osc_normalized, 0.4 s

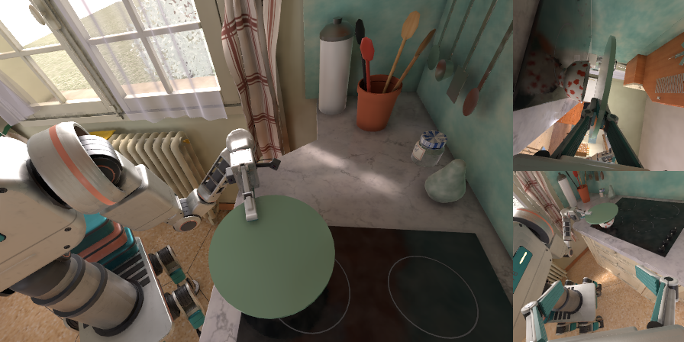R 436 -59 284, -15 74 -66, 99 10 -10, 144. L 349 516 112, 89 -46 2, -2 0 100, 8. Camera 636 416 556, -63 30 -71, 58 80 -17

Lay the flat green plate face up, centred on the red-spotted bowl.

[0.000, 0.000, 0.000, 0.000, 0.000, 0.000, -1.00, 0.036, -0.028, -0.163, -0.008, 0.006, -0.012, 1.00]
